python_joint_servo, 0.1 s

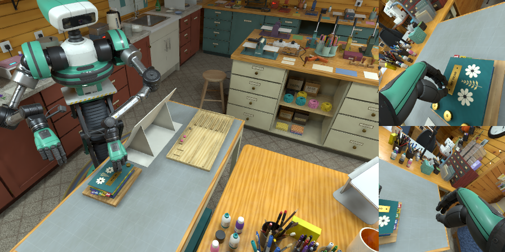R joints 28 41 -16 113 34 -72 19, 551 -234 278, 25 3 -97, 95 17 25, 4, tips 15 37 124, 23 56 126, 6 56 126, -10 40 66, -21 39 60. L joints 71 17 -95 84 34 -65 78, 528 -33 99, 0 0 -100, -100 7 0, 5, tips 15 -36 124, 24 -56 126, 6 -54 125, -10 -42 57, -22 -42 51. Torso joints 352. Base. Camera 1383 -160 977, -67 41 -61, 52 86 1
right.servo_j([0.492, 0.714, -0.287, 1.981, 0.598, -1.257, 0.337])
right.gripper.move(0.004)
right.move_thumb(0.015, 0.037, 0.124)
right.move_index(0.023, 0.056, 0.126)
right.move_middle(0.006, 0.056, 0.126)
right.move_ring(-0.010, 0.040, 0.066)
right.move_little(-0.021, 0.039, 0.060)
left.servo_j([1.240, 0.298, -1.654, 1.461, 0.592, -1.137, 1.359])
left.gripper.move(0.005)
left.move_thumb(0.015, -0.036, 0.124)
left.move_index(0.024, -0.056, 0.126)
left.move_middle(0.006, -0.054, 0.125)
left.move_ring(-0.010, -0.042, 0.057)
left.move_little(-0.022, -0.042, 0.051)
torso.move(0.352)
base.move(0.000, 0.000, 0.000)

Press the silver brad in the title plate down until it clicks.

right.move_thumb(0.015, 0.037, 0.125)
right.move_index(0.023, 0.055, 0.125)
right.move_middle(0.006, 0.055, 0.126)
right.move_ring(-0.010, 0.041, 0.066)
left.servo_j([1.261, 0.292, -1.632, 1.448, 0.623, -1.148, 1.325])
left.gripper.move(0.000)
left.move_thumb(0.017, -0.045, 0.121)
left.move_index(0.022, -0.048, 0.123)
left.move_middle(0.006, -0.052, 0.124)
left.move_ring(-0.011, -0.043, 0.056)
left.move_little(-0.021, -0.042, 0.051)
